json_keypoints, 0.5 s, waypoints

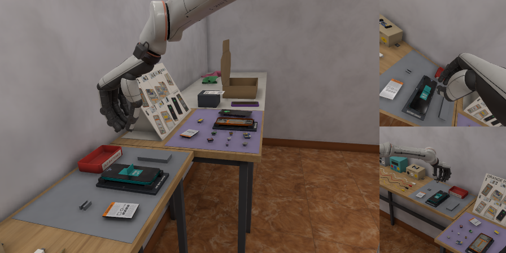R 771 62 180, 3 0 -100, 91 42 2, 12, tips 22 51 175, 29 84 177, 6 85 177, -18 87 173, -39 90 155. Camera 199 419 409, 63 -69 -35, -75 -66 -5
{"arm": {"points": [767.6, 62.1, 299.7, 756.8, 54.9, 179.3, 785.5, 68.2, 180.1], "thumb": [21.9, 51.1, 175.0], "index": [29.4, 83.6, 177.2], "middle": [5.9, 84.6, 177.2], "ring": [-17.6, 86.9, 172.8], "little": [-39.2, 90.1, 155.2]}}

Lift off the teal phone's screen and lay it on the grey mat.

{"arm": {"points": [767.5, 62.1, 228.3, 753.7, 53.4, 107.9, 788.7, 69.7, 108.9], "thumb": [21.1, 46.9, 176.5], "index": [29.7, 86.3, 177.8], "middle": [5.9, 85.8, 177.4], "ring": [-17.6, 86.8, 172.8], "little": [-39.0, 90.5, 155.2]}}
